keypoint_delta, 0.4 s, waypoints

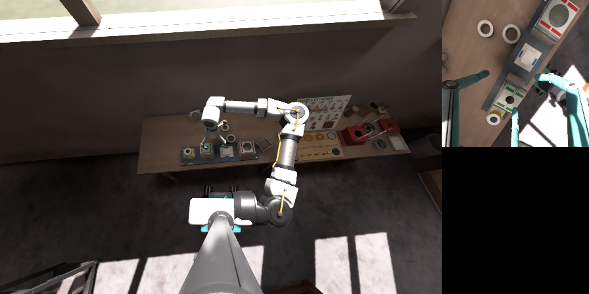R -47 865 362, 0 100 -1, 10 -1 -99, 111, tips 0 -74 200, 49 28 199, -49 28 200. Base. Camera 1061, 0 93 36, 100 0 0

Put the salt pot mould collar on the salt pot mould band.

R611559596501499497499500506t500500500i500500499m499500500 B500500500
